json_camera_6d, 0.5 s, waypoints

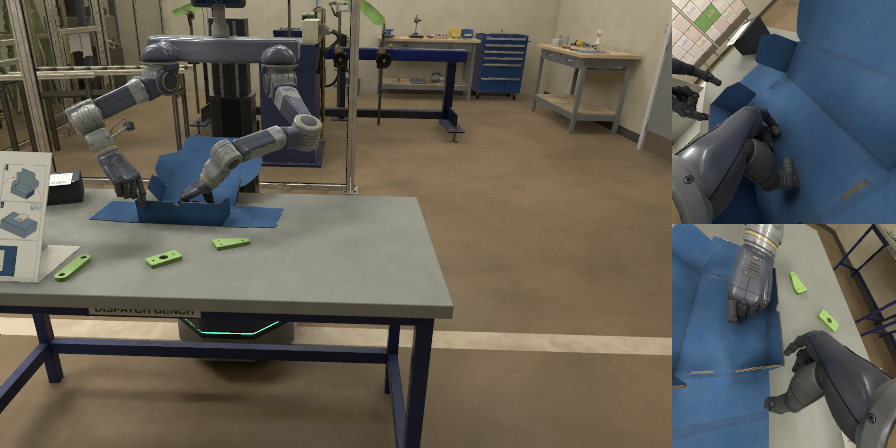R -581 -72 1464, -8 82 56, 82 37 -43, 51, tips 15 2 125, 15 91 125, 6 44 75, -10 40 66, -21 39 60. L -413 -22 1554, 0 90 44, 98 9 -18, 23, tips 18 -21 105, 17 -73 106, 6 -44 70, -10 -41 62, -22 -40 56. Base. Camera 601, 2 -92 -40
{"right": {"position": [-0.581, -0.072, 1.464], "rotation": [0.563, -0.426, 0.708, 0.822, 0.374, -0.429], "gripper": 0.051, "thumb": [0.015, 0.002, 0.125], "index": [0.015, 0.091, 0.125], "middle": [0.006, 0.044, 0.075], "ring": [-0.010, 0.040, 0.066], "little": [-0.021, 0.039, 0.060]}, "left": {"position": [-0.413, -0.022, 1.554], "rotation": [0.202, -0.434, 0.878, 0.979, 0.094, -0.179], "gripper": 0.023, "thumb": [0.018, -0.021, 0.105], "index": [0.017, -0.073, 0.106], "middle": [0.006, -0.044, 0.070], "ring": [-0.010, -0.041, 0.062], "little": [-0.022, -0.040, 0.056]}, "base": [0.000, 0.000, 0.000]}

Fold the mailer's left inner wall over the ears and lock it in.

{"right": {"position": [-0.581, -0.069, 1.460], "rotation": [0.562, -0.430, 0.707, 0.823, 0.375, -0.426], "gripper": 0.052, "thumb": [0.016, 0.002, 0.125], "index": [0.015, 0.092, 0.126], "middle": [0.006, 0.044, 0.075], "ring": [-0.009, 0.041, 0.066], "little": [-0.021, 0.038, 0.060]}, "left": {"position": [-0.415, -0.010, 1.562], "rotation": [0.204, -0.445, 0.872, 0.979, 0.106, -0.175], "gripper": 0.025, "thumb": [0.017, -0.019, 0.106], "index": [0.017, -0.074, 0.107], "middle": [0.006, -0.044, 0.072], "ring": [-0.010, -0.041, 0.065], "little": [-0.021, -0.040, 0.057]}, "base": [0.000, 0.000, 0.000]}
